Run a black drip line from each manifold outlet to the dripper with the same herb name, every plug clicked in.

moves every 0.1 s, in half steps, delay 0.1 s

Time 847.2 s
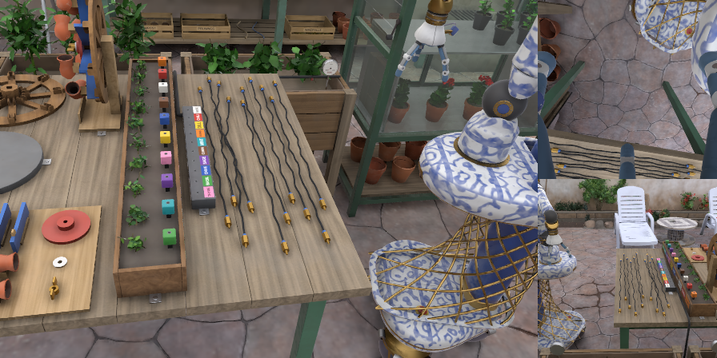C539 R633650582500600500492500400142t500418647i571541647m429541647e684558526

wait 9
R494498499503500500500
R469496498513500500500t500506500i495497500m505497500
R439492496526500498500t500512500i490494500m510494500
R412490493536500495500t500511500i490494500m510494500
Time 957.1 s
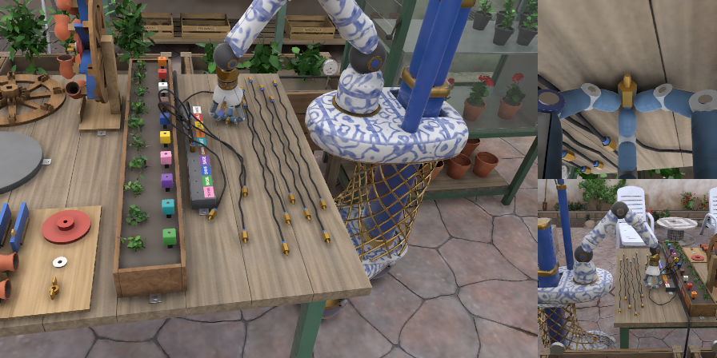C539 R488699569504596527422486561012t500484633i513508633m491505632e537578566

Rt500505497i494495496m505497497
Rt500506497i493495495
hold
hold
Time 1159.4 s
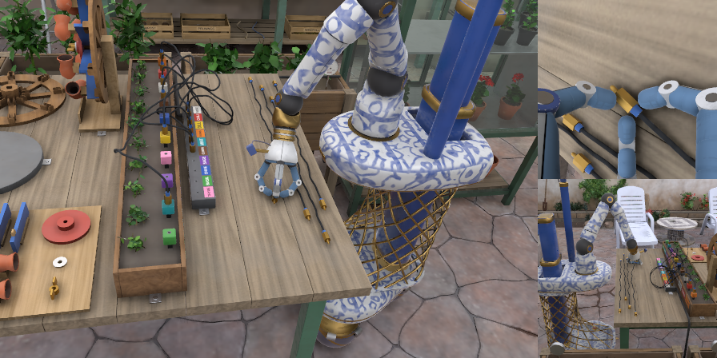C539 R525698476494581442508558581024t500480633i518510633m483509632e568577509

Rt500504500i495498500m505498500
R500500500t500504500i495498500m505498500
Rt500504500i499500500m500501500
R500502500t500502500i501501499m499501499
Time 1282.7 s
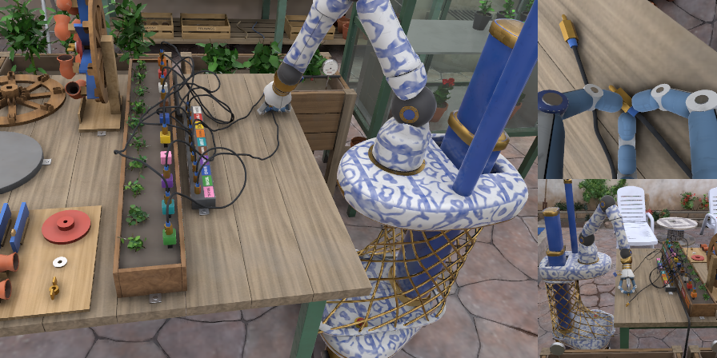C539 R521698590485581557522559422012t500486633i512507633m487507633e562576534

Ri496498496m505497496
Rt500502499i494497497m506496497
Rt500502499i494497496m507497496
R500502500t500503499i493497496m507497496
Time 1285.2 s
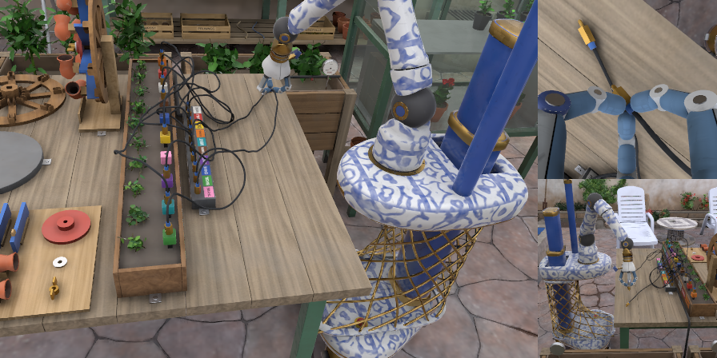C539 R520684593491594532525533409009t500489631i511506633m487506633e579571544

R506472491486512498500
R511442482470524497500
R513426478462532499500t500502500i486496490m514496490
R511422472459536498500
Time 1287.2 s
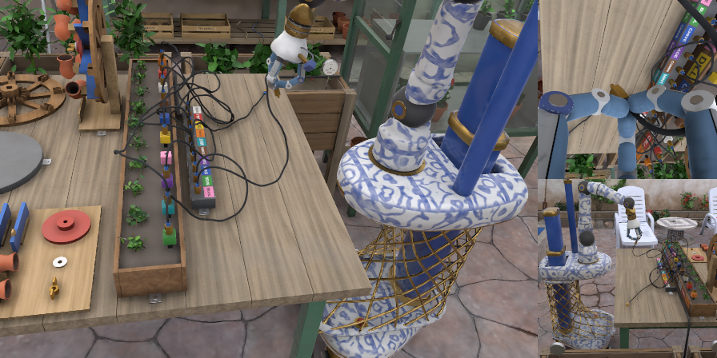C539 R518640512478598502403478506003t500493629i510504633m490505632e610560496

R459500418498538501500e468498517
R464506439497526500500e452492573
R466500448497520502500e432498646
R453498450498516504500t500503500i490496493m509495494e400518657
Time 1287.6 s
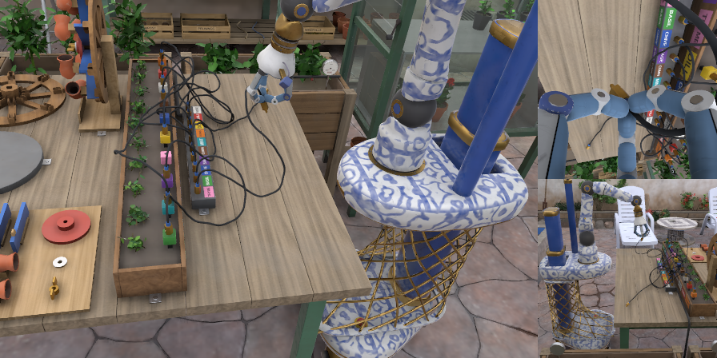C539 R510640495479597509408478531003t500493629i510504633m490505632e602559502

R431504452498510504500t500502500i491497494m507496495e383534598
R418518454i490496493m509495494
R413520468500492500500t500504498i488495491m510495492
R408522481499482498500i488494491m511494492
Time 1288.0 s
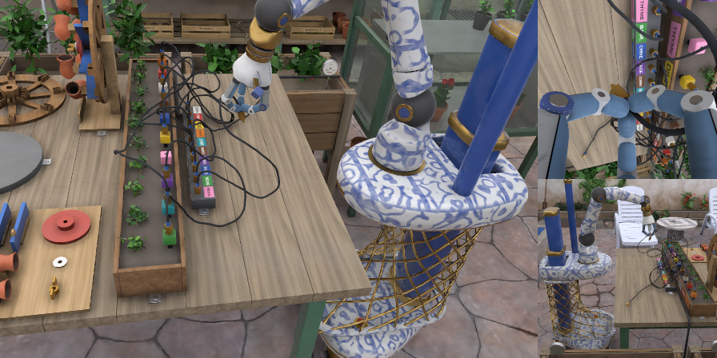C539 R495641485478597509410477536003t500493629i509504633m490505632e578565525

R403528488498476494500
R406532491498472491500
R412536496496472488500t500505498e406580495
R419538498496474488500e412584486
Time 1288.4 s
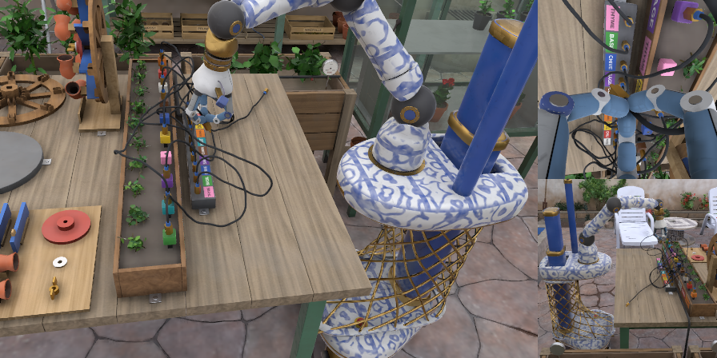C539 R475648481484599504403484519003t500493630i509504633m490505633e555580525

R424542499497476490500
R433542500498480491500
R444536502498484494500
R457528502498488497500
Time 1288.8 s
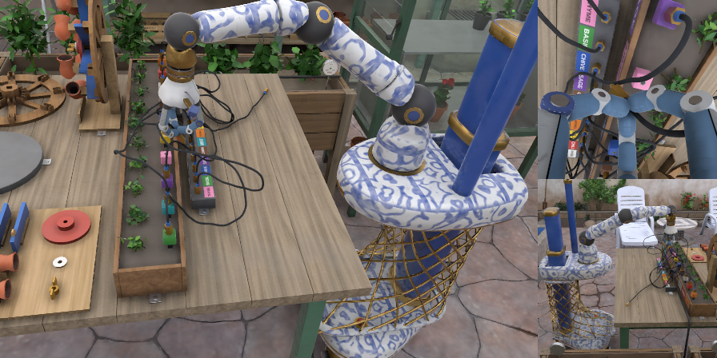C539 R460658480494600500400494503003t500493630i509504634m490505633e537598519

R477514500
R493502500
hold
hold
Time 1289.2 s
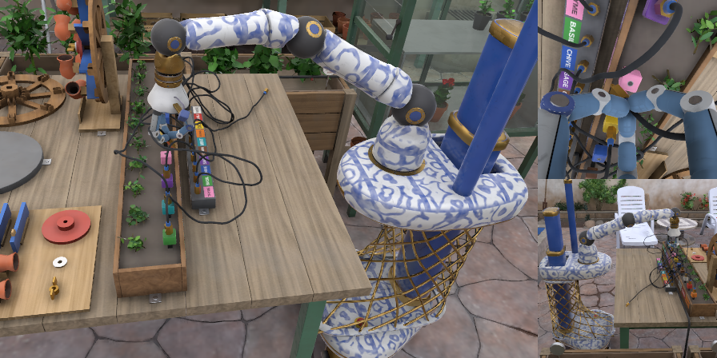C539 R456660480495600498400495499003t500493630i509504634m490505633e533605514

hold
hold
hold
hold
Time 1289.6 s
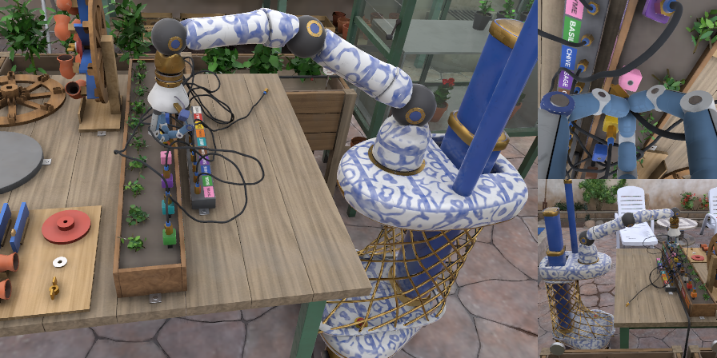C539 R456660480494600499400494499003t500493630i509504634m490505633e533605515

hold
hold
hold
hold
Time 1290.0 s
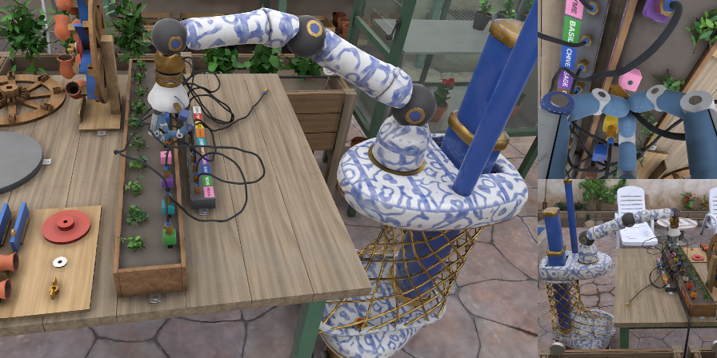C539 R455660480494600499400494499003t500493630i509504634m490505633e533605515

hold
hold
hold
hold
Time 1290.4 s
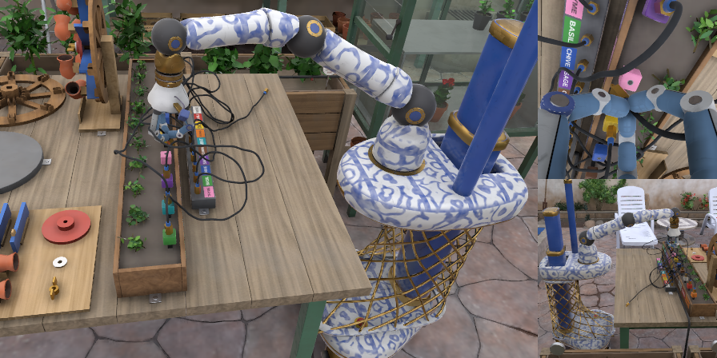C539 R455660480494600499400494499003t500493630i509504634m490505633e533605515

hold
hold
hold
hold
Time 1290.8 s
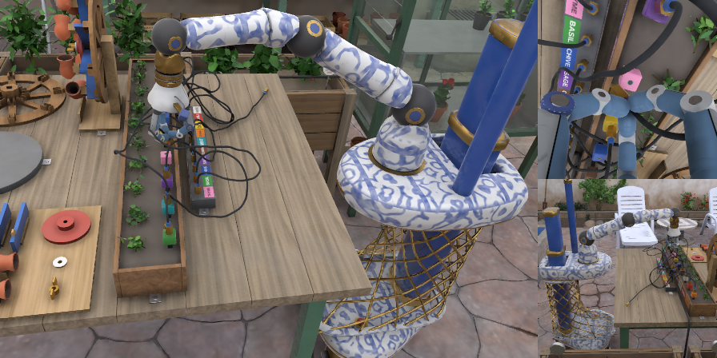C539 R455660480494600499400494499003t500493630i509504634m490505633e533605515

hold
hold
hold
hold
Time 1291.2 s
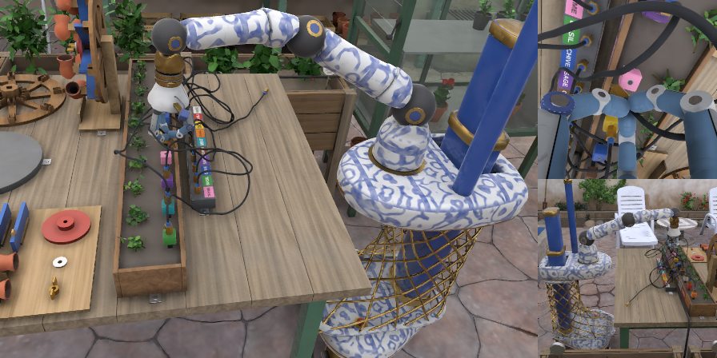C539 R455660480494600499400494499003t500493630i509504634m490505633e533605515

hold
hold
hold
R498500501494488509500
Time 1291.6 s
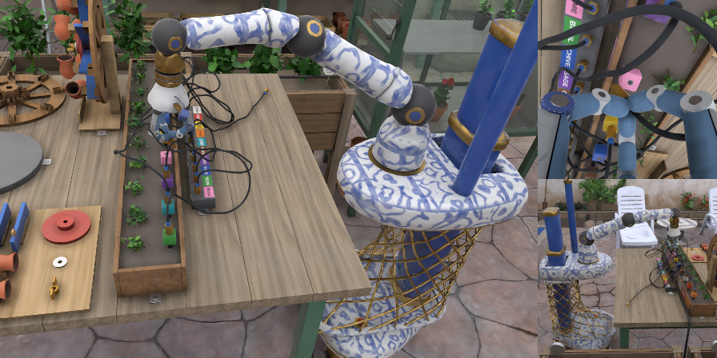C539 R455660480494600499400494499003t500493630i509504634m490505633e533605515

R500500503487476520500
R502498503482470526500
R501500502480466530500
R498500501481464532500e535488586
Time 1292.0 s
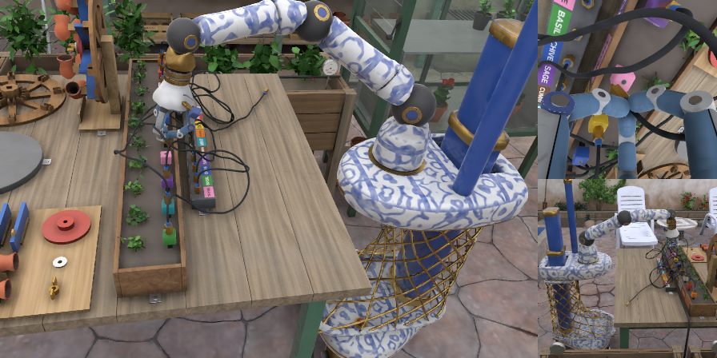C539 R455661480480597487404478483003t500493630i509504634m490505633e537600526

R500498503480464530500
R500500503480468527500
R500500500484474525500
R500498500491484514500
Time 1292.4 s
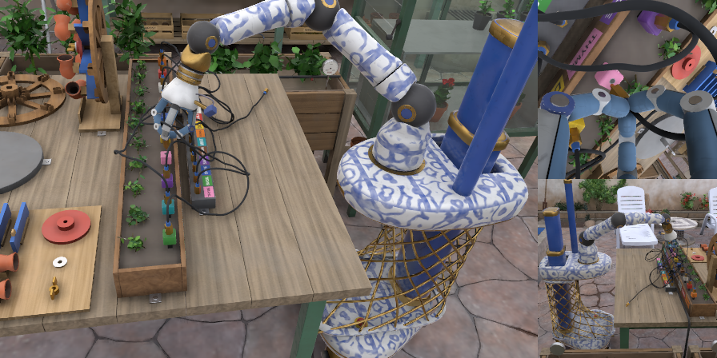C539 R454660480466588467418455465003t500493630i509504634m490505633e544599542

hold
hold
hold
hold
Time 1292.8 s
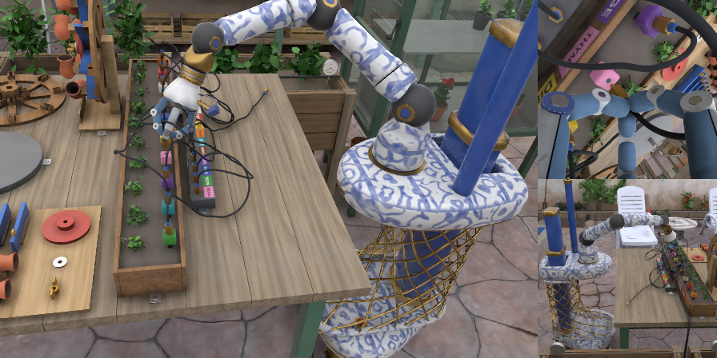C539 R454660480464586463422451462003t500493630i509504634m490505633e545600547

hold
hold
hold
hold
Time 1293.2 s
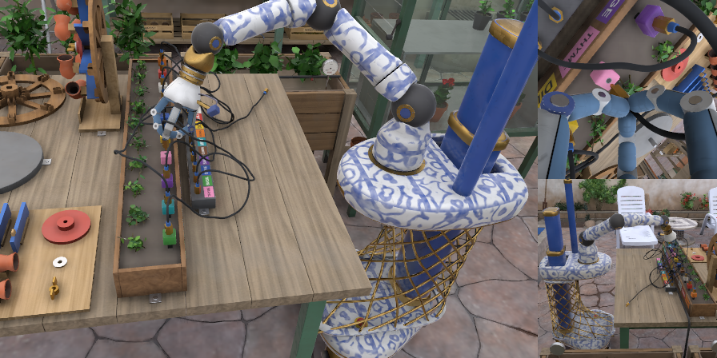C539 R454660480464586463421451462003t500493630i509504634m490505633e545600547

hold
R500502500
R500504500
R502506499498500501500
R503508500
R501508502
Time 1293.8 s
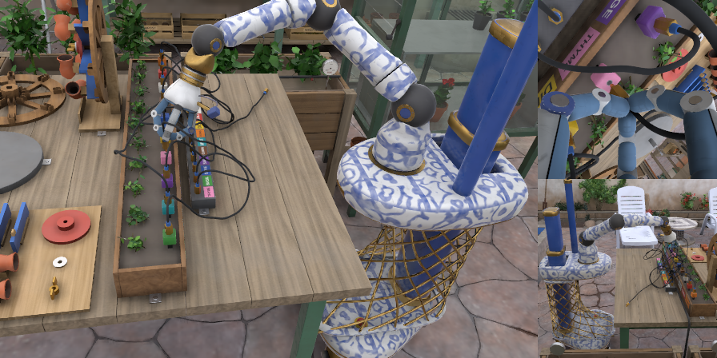C539 R454661480464585463422450463003t500493630i509504634m490505633e545600547

R500506500
R500504500
R500504500
R500506500
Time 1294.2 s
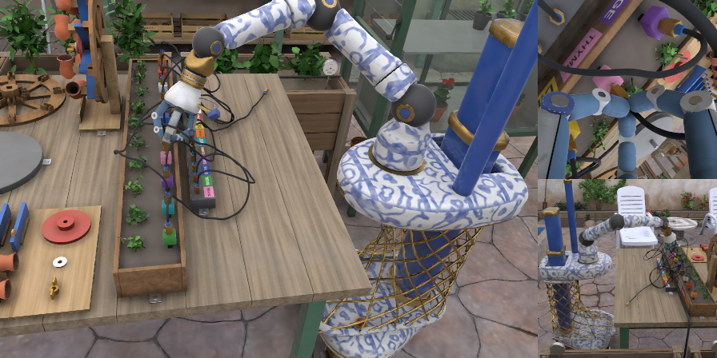C539 R454663480464585463422450463003t500493630i509504634m490505633e545601547

R502506499
R502506499
R500508500
R500500500
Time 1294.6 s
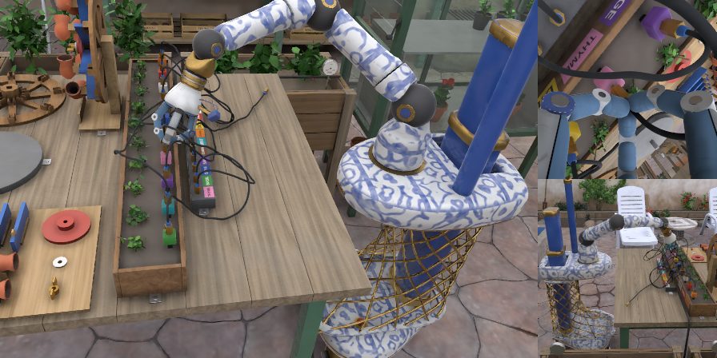C539 R454664480463585463422450463003t500493630i510504634m490505633e545601547

hold
Ri487494490m512493491
hold
hold
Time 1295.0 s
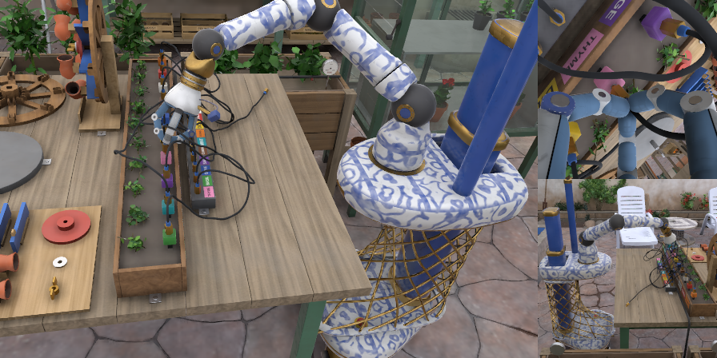C539 R454664480464585463422450463003t500493630i509504634m490505633e545601547

hold
R500506500
R500514500t500509494i482491484m517491485
R500520500t500512492i478489479m520488481
R500524500m521488480
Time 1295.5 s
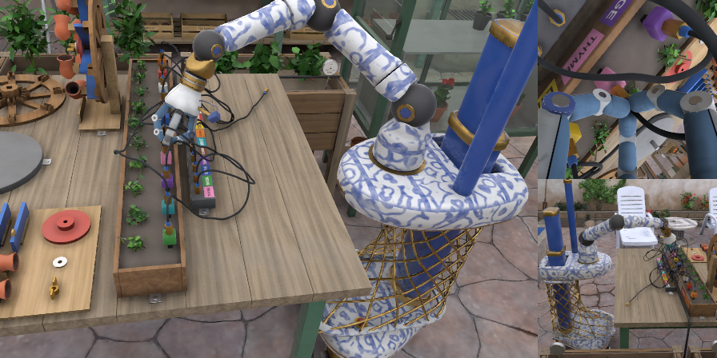C539 R454664480463585462422450463003t500494630i510505634m491506633e545601548

R500528500t500511492i477488478
R500530500
R500532500i477488479
R500538500
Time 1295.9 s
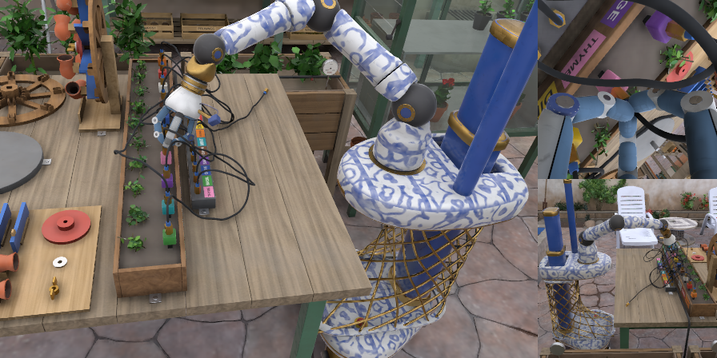C539 R454666480462585462422449463000t500498627i510505633m491506632e545601548

Rt500507496m521487482
hold
R500530500
hold
R500528500t500504499i477487480
R500514500t500498502i483491486m515489488
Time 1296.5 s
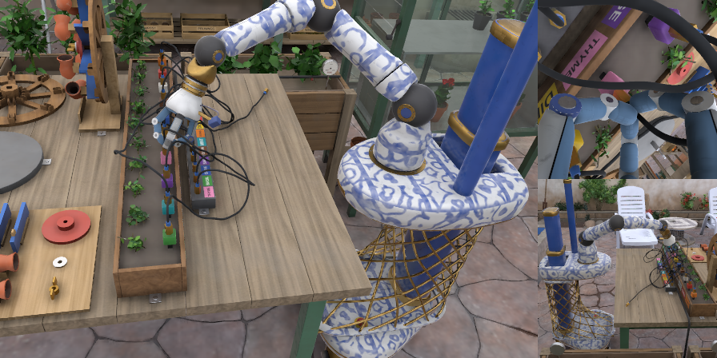C539 R454667480462584462423449463001t500501625i510506633m490508632e545602548

R500500500t500487506i497498495m502496497
R500494500t500479508i507505498m493502500
R503490500t500480508i508507500m492504501
R504486502t500488503i509508501m492505501
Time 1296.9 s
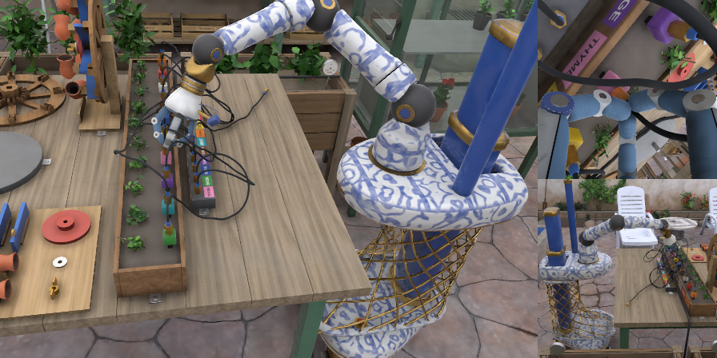C539 R454667480464585463422450463008t500490629i511505631m489506631e545601547

R509484506t500497500i507505501
R517480510i505504500m498501500
R524474512
R531464514e527482520
